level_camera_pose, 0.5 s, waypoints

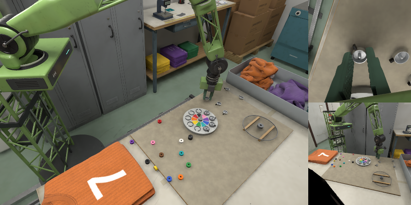R 301 720 794, 0 100 0, 98 0 -17, 23. Base. Camera 741, 0 68 73, 100 1 0
R575680449500600500598500483023 B500500500

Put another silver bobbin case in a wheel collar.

R567670436500600500598500479018
